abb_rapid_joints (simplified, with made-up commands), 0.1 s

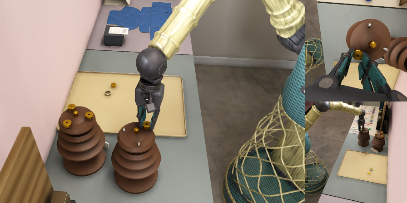R joints 138 8 19 82 -22 -60 -25, 853 -136 1065, 0 0 -100, 72 -70 0, 25. Torso joints 602. Base. Camera 1189 420 1765, -39 -62 -69, -87 49 5
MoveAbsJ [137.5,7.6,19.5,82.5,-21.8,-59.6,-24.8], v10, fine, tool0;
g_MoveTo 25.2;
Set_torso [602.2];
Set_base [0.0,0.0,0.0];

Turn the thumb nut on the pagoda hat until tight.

MoveAbsJ [139.2,2.2,13.3,82.9,-12.4,-57.8,-0.8], v300, fine, tool0;
g_MoveTo 20.5;
